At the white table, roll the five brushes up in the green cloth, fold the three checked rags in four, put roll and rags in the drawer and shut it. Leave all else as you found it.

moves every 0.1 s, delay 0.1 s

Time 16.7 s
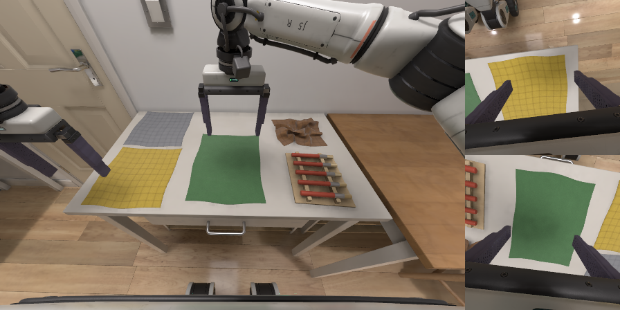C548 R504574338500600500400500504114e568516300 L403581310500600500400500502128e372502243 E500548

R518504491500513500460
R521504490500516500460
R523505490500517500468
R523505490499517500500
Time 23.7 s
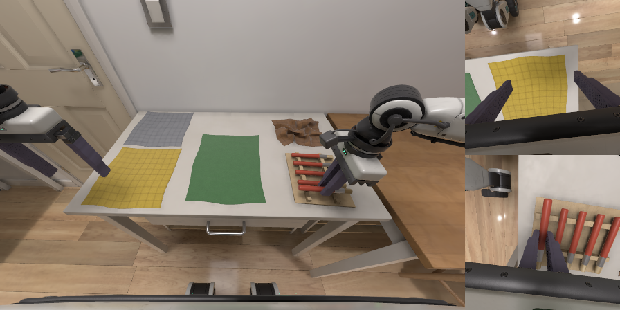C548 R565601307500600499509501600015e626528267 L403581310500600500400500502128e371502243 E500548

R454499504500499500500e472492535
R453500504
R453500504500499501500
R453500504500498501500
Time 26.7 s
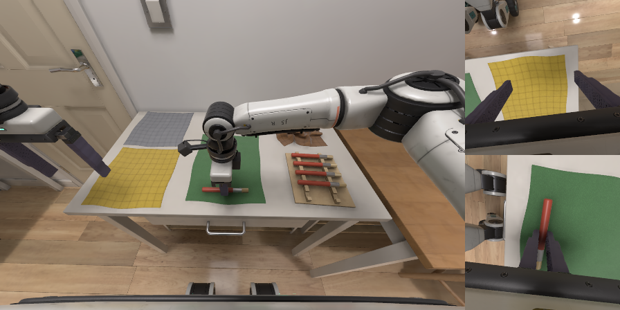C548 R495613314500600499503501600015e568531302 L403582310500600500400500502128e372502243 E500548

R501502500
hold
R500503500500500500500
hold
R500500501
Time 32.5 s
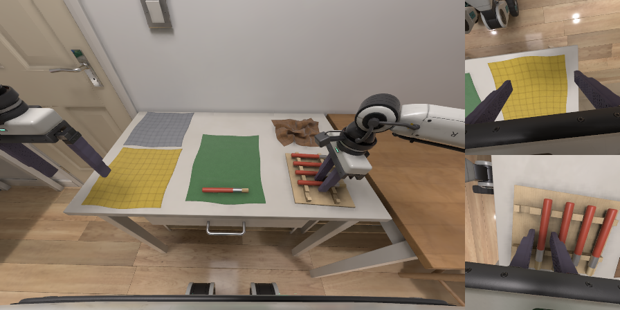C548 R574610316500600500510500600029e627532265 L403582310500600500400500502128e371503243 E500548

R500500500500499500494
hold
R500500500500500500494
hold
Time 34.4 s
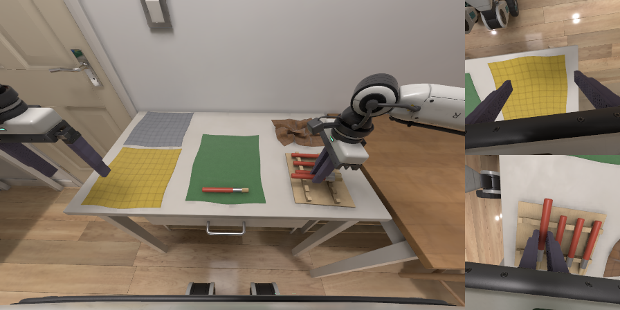C548 R564601317500600500509500600015e624527269 L403582310500600500400500502128e372502243 E500548

R456500502500499500500
R455500501500499501500
R455500501500498501500
R455500501
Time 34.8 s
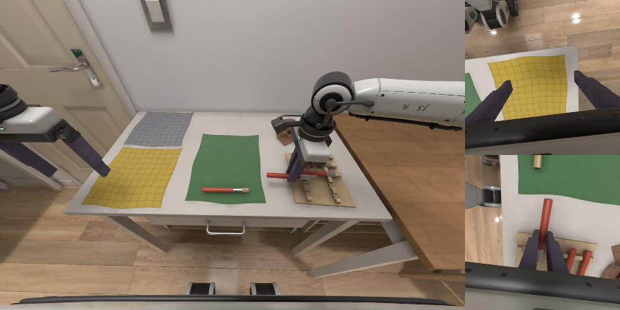C548 R544601318500600500507500600015e612525282 L403581310500600500400500502128e372502243 E500548

R455500502
R456500502500499501500
R456500502
R456500501501499500500e460498517
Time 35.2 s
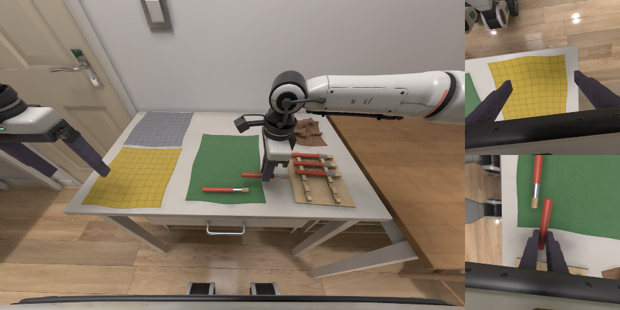C548 R525601319500600499506501600015e597525293 L403581310500600500400500502128e372502243 E500548

R456500501501499500500e460496514
R457501502501499501500
R462504502500499501500
R467507501
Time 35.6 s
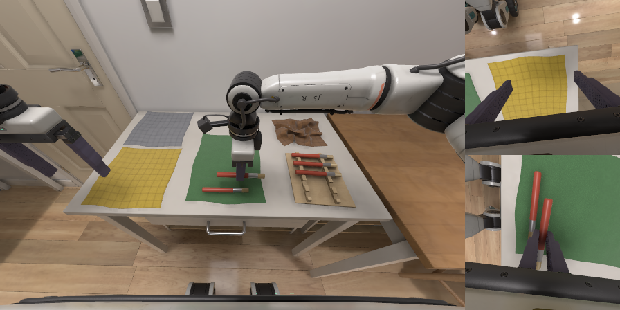C548 R506601320500600500504500600015e580525299 L403581310500600500400500502128e372502243 E500548

R476511500
R484514500
R492515501
R497514500
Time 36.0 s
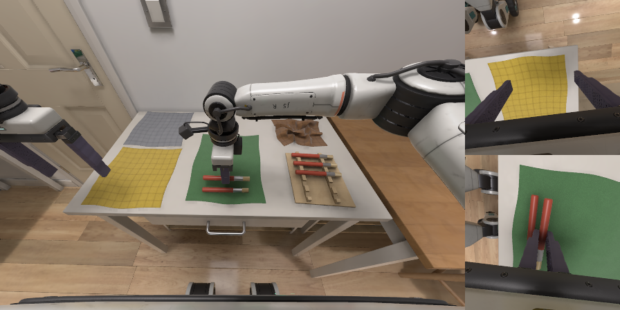C548 R496607320500600500504500600015e568529302 L403581310500600500400500502128e372502243 E500548

R500512500
R500509500
R500507500
R500506500
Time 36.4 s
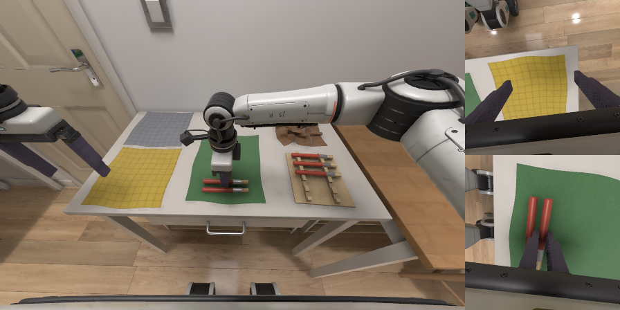C548 R496612320500600500504500600015e568531302 L403581310500600500400500502128e372502243 E500548

hold
R500501500
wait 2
R500500500500500500510
R500500500500500500505
hold
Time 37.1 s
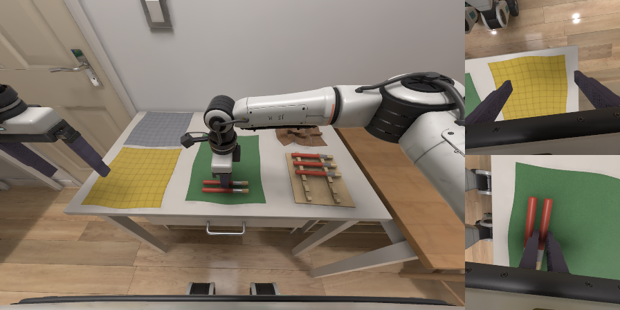C548 R496613320500600500504500600015e568532302 L403581310500600500400500502128e372502243 E500548

hold
hold
hold
hold
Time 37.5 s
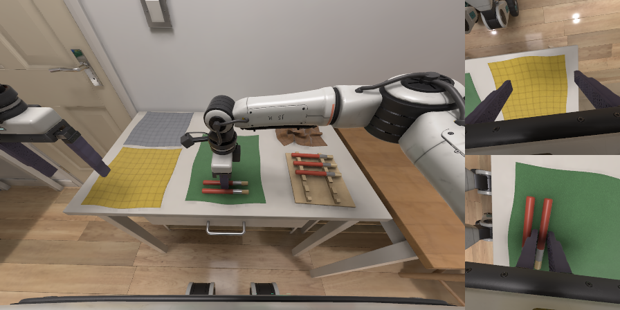C548 R496613320500600500504500600020e568532302 L403581310500600500400500502128e372502243 E500548

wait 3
R500499500
R500497500
R500492500
R501486500500499500500
R501482501
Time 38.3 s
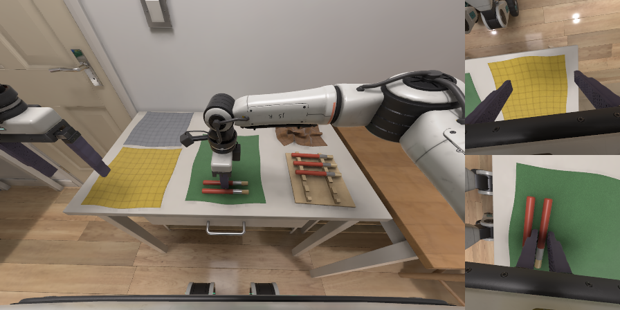C548 R496611320500600500504500600020e568531302 L403581310500600500400500502128e372502243 E500548

R503481501
R512483501500500499500
R519488502
R514493501
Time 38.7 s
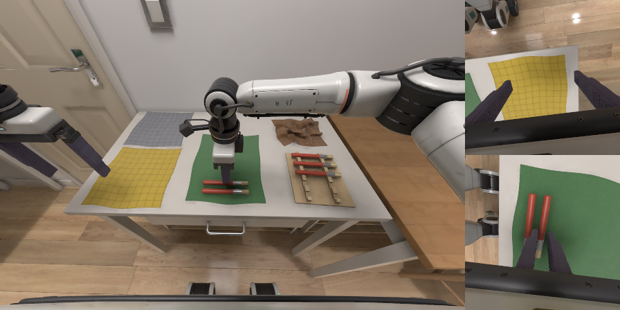C548 R498603320500600500503500600020e570527301 L403581310500600500400500502128e372502243 E500548

R505498500
hold
hold
R502501500500500500512
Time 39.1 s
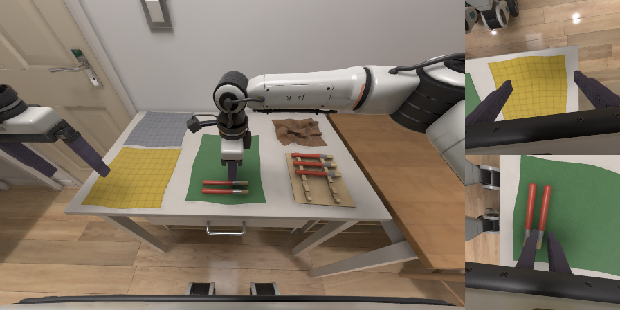C548 R502601321500600500503500600020e574526301 L403581310500600500400500502128e372502243 E500548

R505500500
R514500501500501500500
R524499503
R534499504500501500500
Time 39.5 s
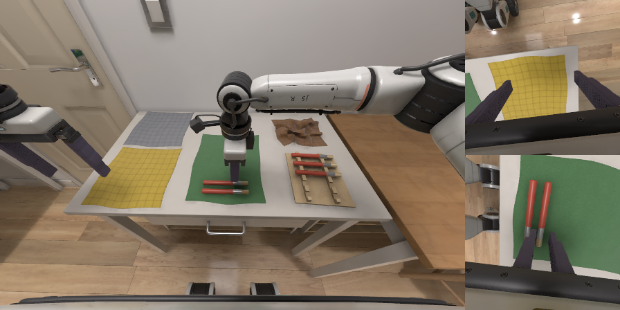C548 R506602321500600500504500600032e579526300 L403581310500600500400500502128e372502243 E500548

R540499504
R543499504500501500500
R544499505e534495485
R544499505500501499500e534496483
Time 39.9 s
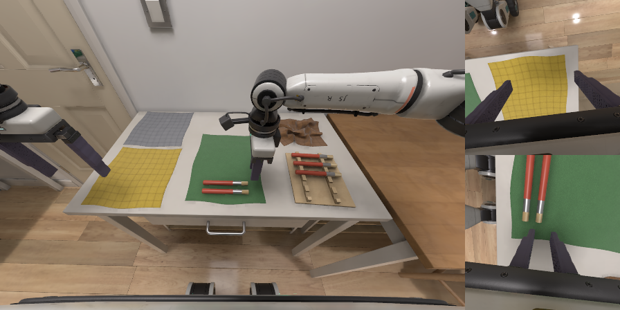C548 R521601322500600500505500600032e592526295 L403581310500600500400500502128e371502243 E500548

R544498504
R544499504499501500500
R544499505499502500500
R544499504
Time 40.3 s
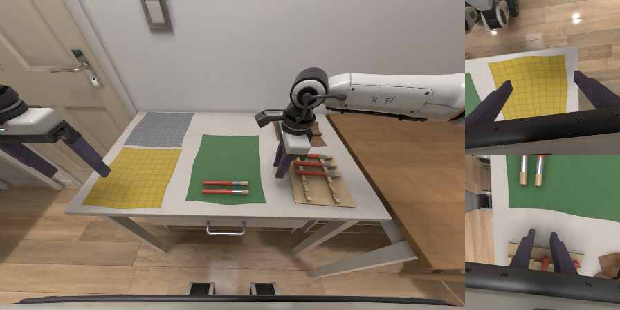C548 R541601324500600500506500600032e606526287 L403582310500600500400500502128e371503243 E500548

R543499504500501499500
R543499504
R541500504500501500500
R535503503
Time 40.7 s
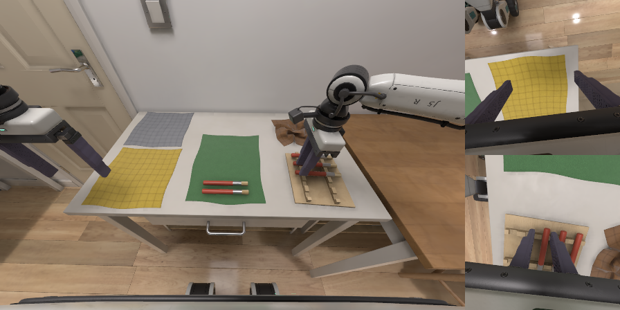C548 R563600326500600500508500600032e620528275 L403582310500600500400500502128e371503243 E500548

R528507502500501499500e511502487
R519510501e507500491
R512511501
R506513500
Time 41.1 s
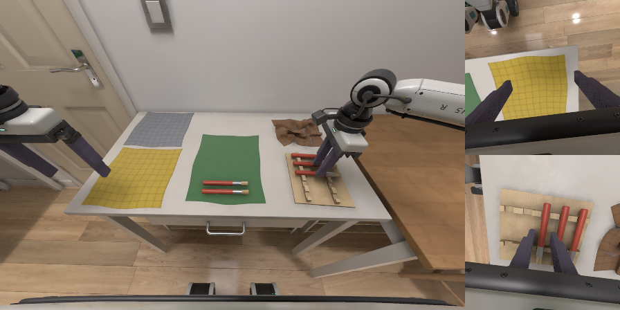C548 R573603326500600500510500600032e623528270 L403582310500600500400500502128e371503243 E500548

R502513500
R500511500
R500509500
R500506500
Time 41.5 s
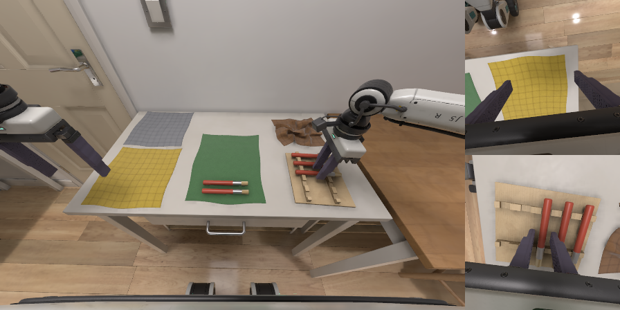C548 R575608326500600500510500600032e623530270 L403581310500600500400500502128e371502243 E500548

hold
hold
hold
R499500500500500500494
hold
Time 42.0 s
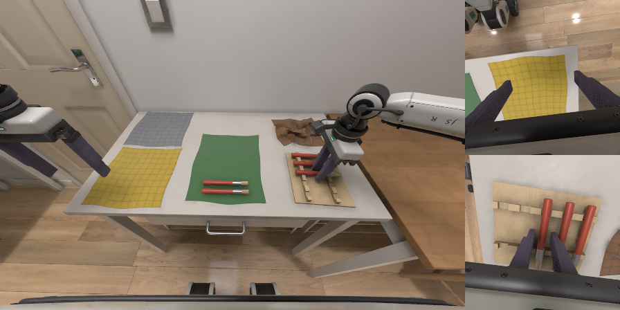C548 R574610326500600500510500600032e623530271 L403581310500600500400500502128e371502243 E500548

R500500500
hold
R500500500500500500494
hold
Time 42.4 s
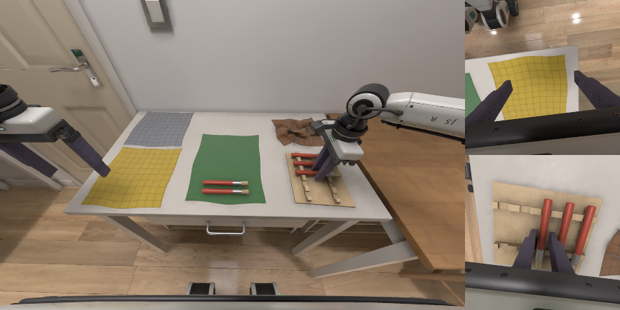C548 R574610326500600500510500600020e623530271 L403581310500600500400500502128e372502243 E500548

R500500500500500500494
hold
R500500500500500500494
hold
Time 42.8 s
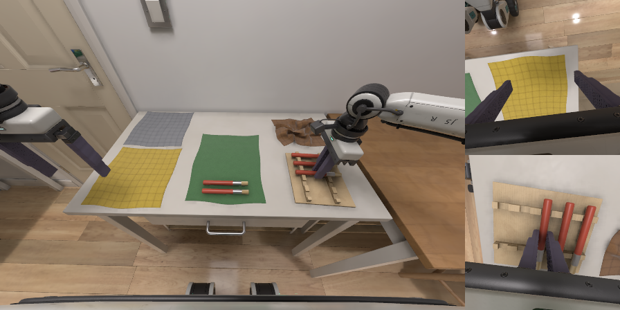C548 R574610326500600500510500600015e623530271 L403581310500600500400500502128e372502243 E500548

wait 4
R500499500
R500498500
R500493500
R500487500
R497484500
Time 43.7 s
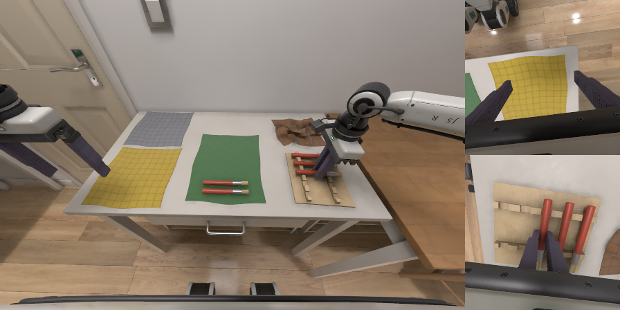C548 R574608326500600500510500600015e623530270 L403581310500600500400500502128e371502243 E500548

R492484500
R480488500500499500500
R469493500
R461497501500499500500
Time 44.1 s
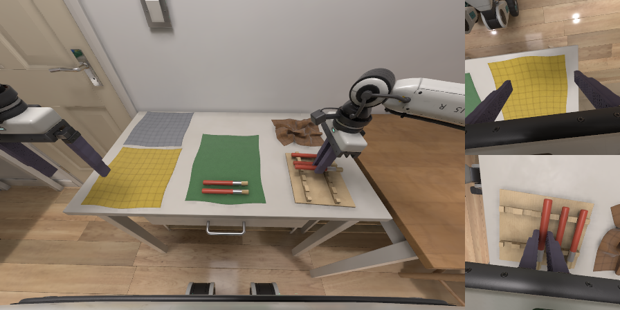C548 R570602326500600500509500600015e622528272 L403581310500600500400500502128e371502243 E500548

R457500500500499501500
R455500500500499501500e475495523
R454500500
R454500500500499500500
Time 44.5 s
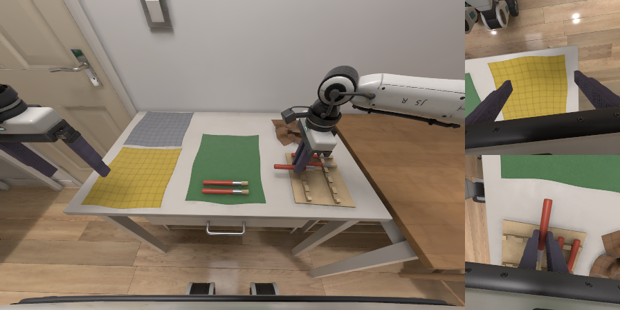C548 R549601327500600500507500600015e609526285 L403581310500600500400500502128e371502243 E500548

R455501500
R455500500500499501500
R455499500501498501500
R455499500
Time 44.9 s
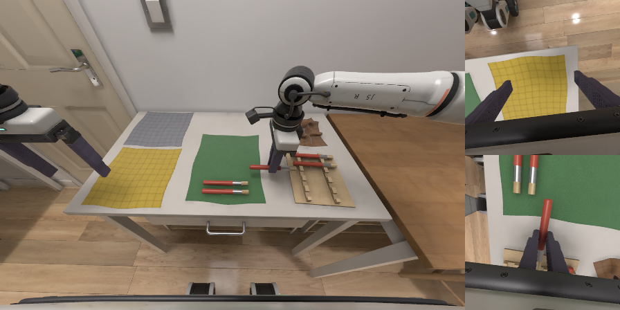C548 R532601327500600499506501600015e598526293 L403582310500600500400500502128e372502243 E500548

R455500500500499500500
R455501500e461498512
R457502500500499501500
R462504501
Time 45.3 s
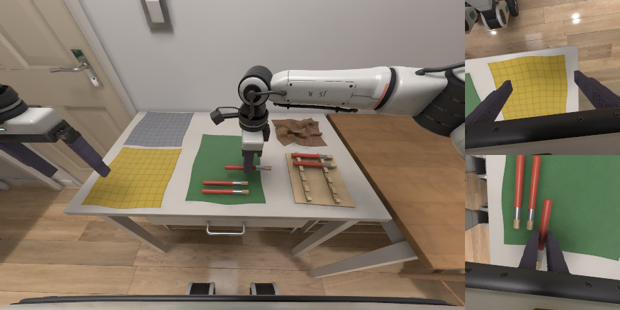C548 R509602327500600499504500600015e576526300 L403582310500600500400500502128e372502243 E500548

R469509501
R478512500
R487514500
R494515500
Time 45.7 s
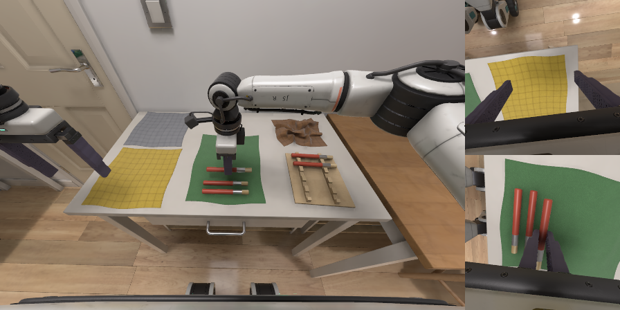C548 R498605328500600499504501600015e568529302 L403582310500600500400500502128e372502243 E500548

R498514500
R499511499
R500509498
R500506497
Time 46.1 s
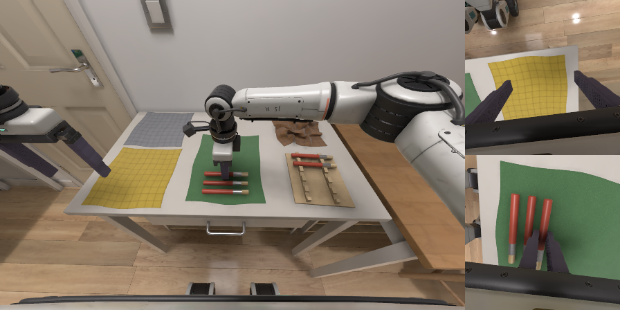C548 R496612327500600500504500600015e566532302 L403582310500600500400500502128e371503243 E500548

R500503497
R500502497
R501501497
R501501497
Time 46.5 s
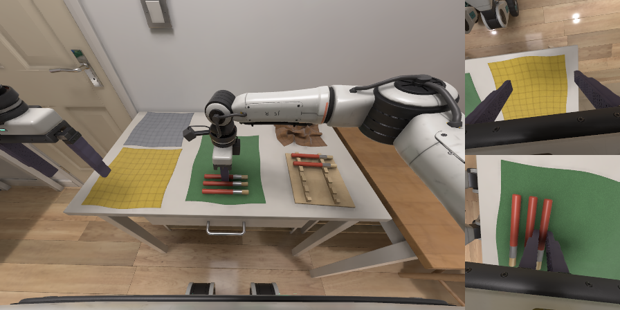C548 R496613326500600500504500600015e566533302 L403582310500600500400500502128e371503243 E500548

R500500497
hold
hold
hold
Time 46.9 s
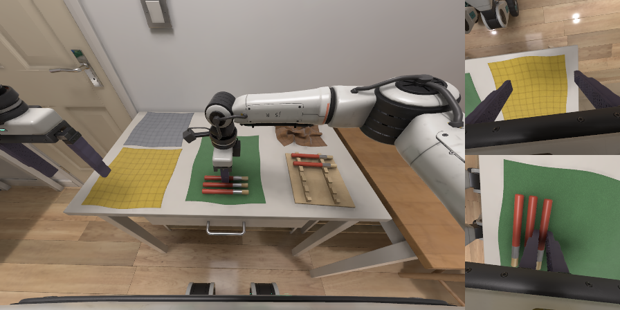C548 R496613325500600500504500600015e566533302 L403582310500600500400500502128e371503243 E500548

R500500500500499500510
R500500500500499500505
hold
hold
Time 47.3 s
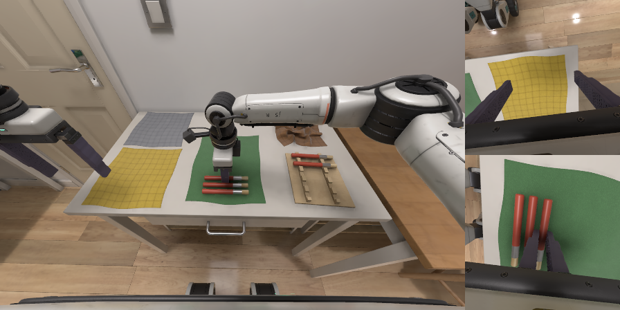C548 R496613325500600500503500600015e566533302 L403582310500600500400500502128e371503243 E500548

hold
hold
hold
hold
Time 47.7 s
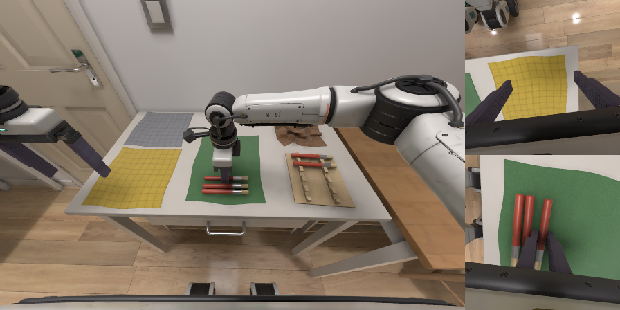C548 R496613325500600500503500600020e566533302 L403582310500600500400500502128e371503243 E500548

R500499500
R500497500
R500492500
R500488500
R500486500501501500500
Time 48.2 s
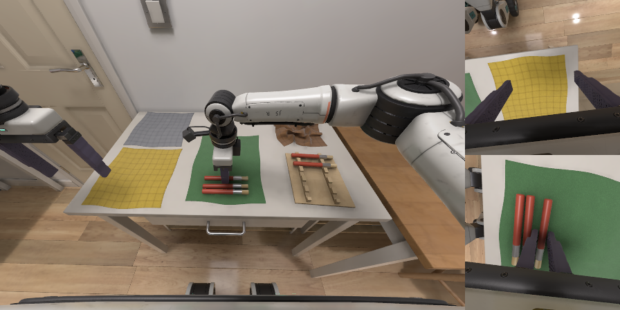C548 R496612325500600500503500600020e567532302 L403582310500600500400500502128e371503243 E500548

R500487500
R500491500
R500495501
hold
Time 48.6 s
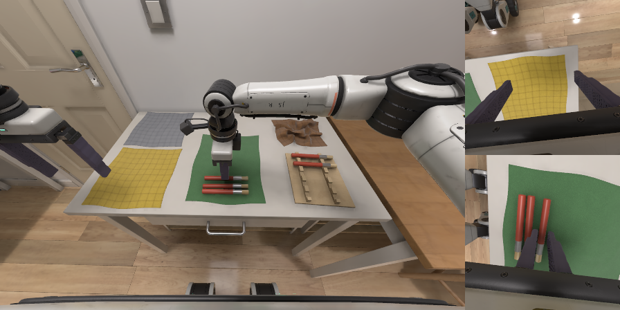C548 R496606325500600501504499600020e567529302 L403582310500600500400500502128e371503243 E500548

hold
hold
R500499500500500499512
R502497500
R509494501499500500500
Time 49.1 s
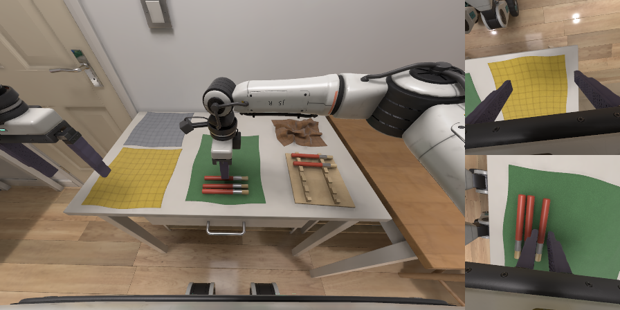C548 R496605325500600501504499600020e567528302 L403582310500600500400500502128e371503243 E500548

R517491502
R526491504
R534493505
R540496506
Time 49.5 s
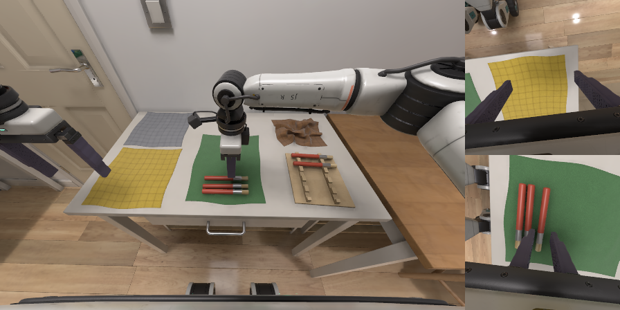C548 R503602326500600500504500600032e573527301 L403582310500600500400500502128e371503243 E500548

R543498507500501500500
R544499508
R544499507499501499500
R544499507499501499500e530497486
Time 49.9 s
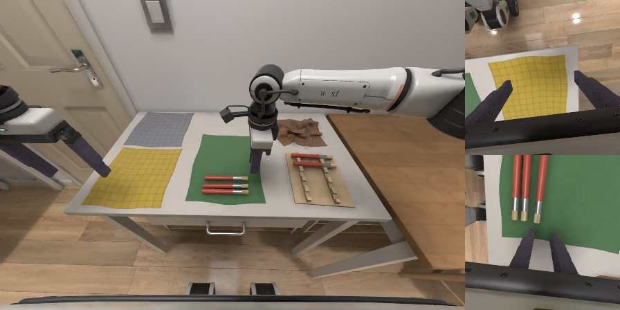C548 R524601329500600500505500600032e593527295 L403582310500600500400500502128e371503243 E500548

R544499507500501499500
R544499507500501499500
R544499507500501500500
R544500508500501500500
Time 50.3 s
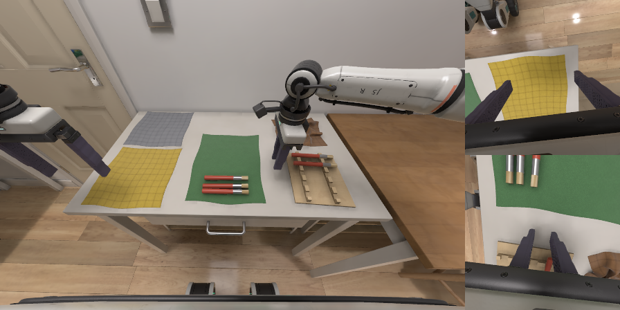C548 R541600332500600500506500600032e603526290 L403581310500600500400500502128e371502243 E500548

R544500507
R544499507500502499500
R542500507
R536503506
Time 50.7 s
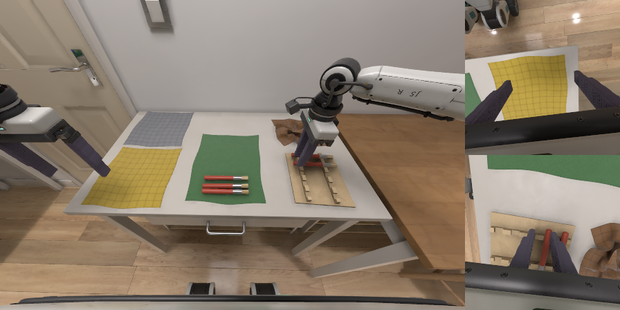C548 R561600335500600500508500600032e613527281 L403581310500600500400500502128e371502243 E500548

R529506504e511500489
R520509502
R512512501
R506514500
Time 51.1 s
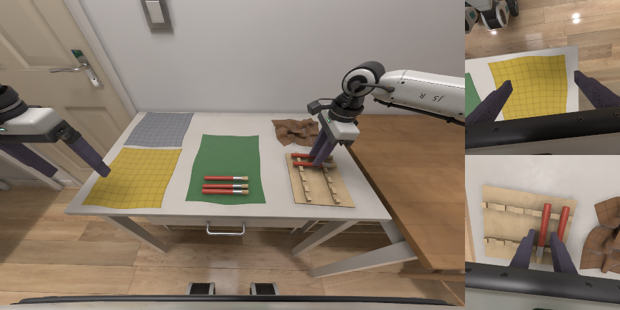C548 R574603336500600500508500600032e618528276 L403582310500600500400500502128e371503243 E500548

R503513500
R501512500
R500509500
R499505500
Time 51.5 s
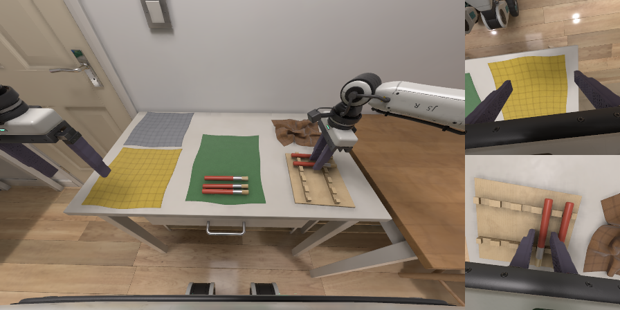C548 R576609336501600500508500600032e619531276 L403582310500600500400500502128e371503243 E500548

R499503500
hold
hold
hold
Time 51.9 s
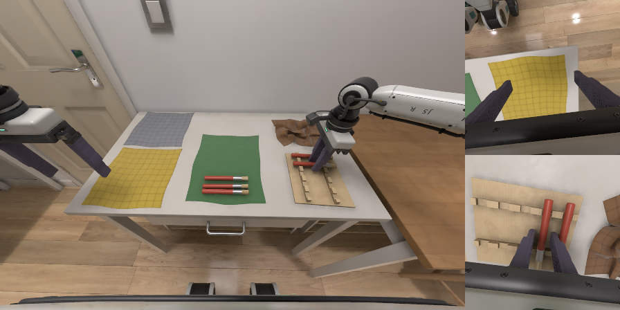C548 R575610336501600500509500600032e619531276 L403582310500600500400500502128e371503243 E500548

R500500500500500500494
hold
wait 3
R500500500500500500494
hold
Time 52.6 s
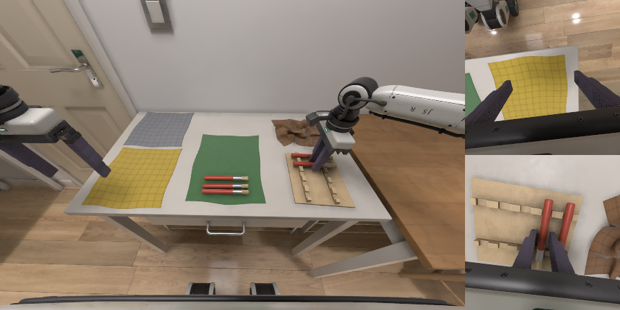C548 R575610336501600500509500600026e619531276 L403582310500600500400500502128e371503243 E500548

R500500500500500500494
hold
R500500500500500500494
hold
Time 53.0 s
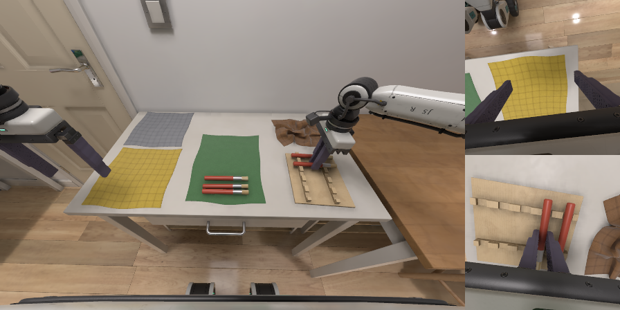C548 R575610336501600500509500600015e619531276 L403582310500600500400500502128e371503243 E500548

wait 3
R500498500
R500496500
R500492500
R500487500500501501500
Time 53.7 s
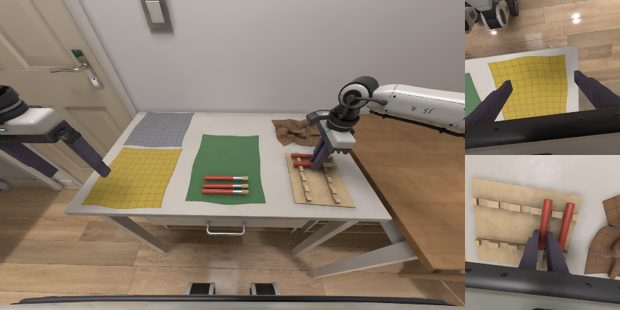C548 R575609336501600500509500600015e619531276 L403582310500600500400500502128e371503243 E500548

R496484500
R490484499
R478488499
R466493498500499500500
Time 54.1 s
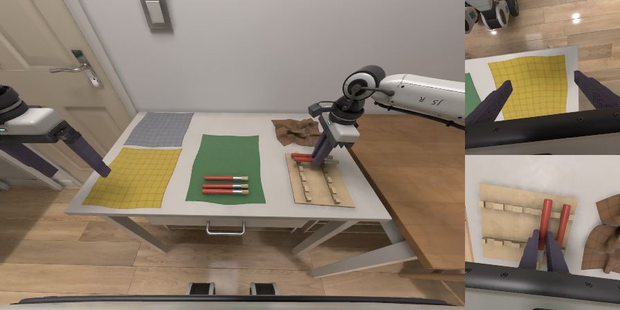C548 R573603336500600500509500600015e618529276 L403582310500600500400500502128e371503243 E500548

R458497497
R454499497500499500500e476494520
R453501497
R453500497500499501500
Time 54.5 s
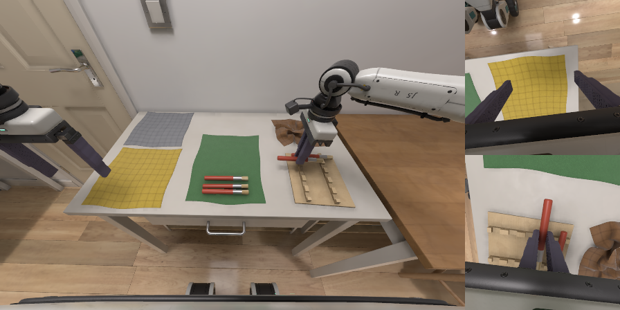C548 R553601335500600500508500600015e607526286 L403581310500600500400500502128e371502243 E500548

R453500497500498501500
R453500497
R453500497500499500500
R453500497
